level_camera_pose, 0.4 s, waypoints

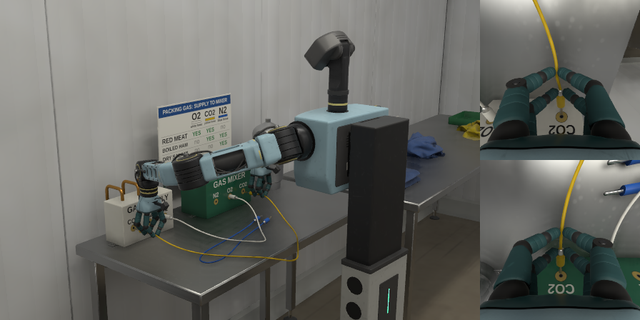R 78 761 2334, -1 100 1, -61 0 -79, 2, tips 18 -7 130, 19 11 130, -19 12 131, -19 -10 130. L -308 763 1921, -1 100 1, -67 0 -74, 1, tips 18 4 131, 19 -14 130, -19 -10 129, -19 11 129. Base. Camera 829, 0 26 97, 100 1 0
R519690834499600501439500421002t500500500i500500500m500500500r500500500 L423691730499600501433500426001t500500500i500500500m500500500r500500500 B500500500

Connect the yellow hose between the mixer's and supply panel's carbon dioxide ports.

R516690836499600501438500421000t500509496i500486494m500481492r500516492 L420691733498600501433499425000t500475484i500537476m500531479r500469479
